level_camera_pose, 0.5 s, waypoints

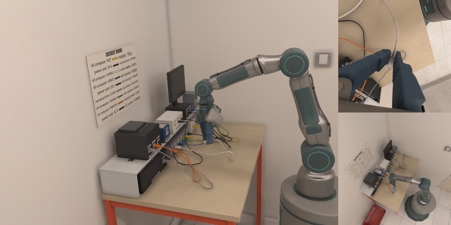R 137 594 1346, 3 100 -8, 37 -9 -93, 11. Base. Camera 1594, -2 31 95, 100 8 0
R534649587503600492537491407011 B500500500

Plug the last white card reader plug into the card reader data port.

R511643612499599490485490402006
